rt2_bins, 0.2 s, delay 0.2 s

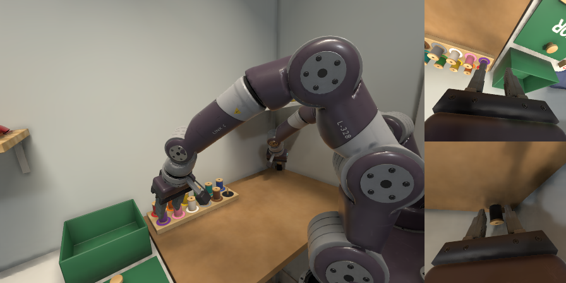R 570 -296 834, 26 -50 -83, 89 47 0, 41. L 413 374 942, 46 9 -88, -18 98 1, 41. Base. Camera -58 519 1246, 81 -52 -25, -55 -83 -7

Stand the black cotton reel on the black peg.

0 130 124 127 128 128 128 143 128 128 128 128 128 128 143 128 128 128
